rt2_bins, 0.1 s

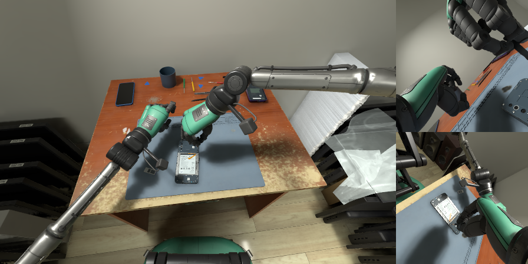R 426 0 842, 11 -5 -99, -27 96 -8, 0, tips 13 38 124, 21 48 122, 4 54 123, -9 33 67, -19 34 62. L 548 96 824, 73 -26 -63, -52 38 -76, 10, tips 17 -29 107, 18 -65 108, 6 -43 74, -10 -40 66, -21 -40 60. Base. Head 0 44. Camera 148 0 1258, 60 0 -80, 0 -100 0

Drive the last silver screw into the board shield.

0 128 128 128 128 126 115 254 128 128 128 128 128 128 128 128 128 128 128 128 128 128 128 128 128 128 128 128 128 228 128 128 128 128 128 128 128 128 128 128 128 128 128 128 128 128 128 128 128 128
